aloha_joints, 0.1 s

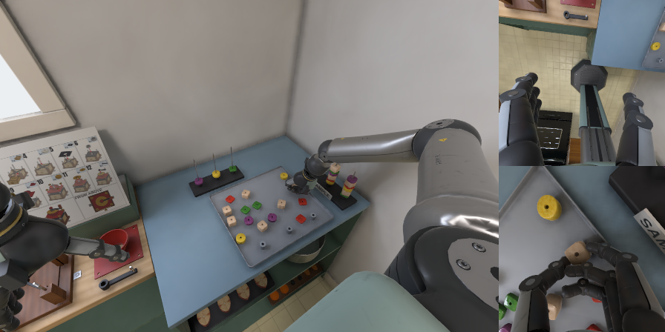R joints 85 71 -121 83 -34 -6 -129, 550 -555 26, 36 -6 -93, -59 -79 -17, 0, tips 0 -26 145, 23 15 147, 0 -15 123, -23 -20 110. L joints 138 34 -112 130 -69 34 -85, 389 132 365, 0 0 -100, 0 -100 0, 126, tips 0 76 145, 23 -74 147, 0 -74 147, -23 -74 147. Torso joints 845. Base. Head -32 42. Camera 126 -46 729, 63 -39 -67, -53 -85 0
[2.408, 0.593, -1.953, 2.272, -1.208, 0.591, -1.486, 1.00, 0.000, 0.076, 0.145, 0.023, -0.074, 0.147, 0.000, -0.074, 0.147, -0.023, -0.074, 0.147, 1.480, 1.239, -2.113, 1.442, -0.596, -0.100, -2.256, 0.00, 0.000, -0.026, 0.145, 0.023, 0.015, 0.147, 0.000, -0.015, 0.123, -0.023, -0.020, 0.110, 0.845, 0.000, 0.000, 0.000, -0.554, 0.728]

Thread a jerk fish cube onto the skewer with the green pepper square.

[2.408, 0.594, -1.953, 2.273, -1.208, 0.591, -1.485, 1.00, 0.000, 0.076, 0.145, 0.023, -0.074, 0.147, 0.000, -0.074, 0.147, -0.023, -0.074, 0.147, 1.502, 1.252, -2.104, 1.462, -0.626, -0.107, -2.256, 0.00, 0.000, -0.024, 0.145, 0.023, 0.012, 0.146, 0.000, -0.015, 0.123, -0.023, -0.020, 0.110, 0.845, 0.000, 0.000, 0.000, -0.554, 0.729]
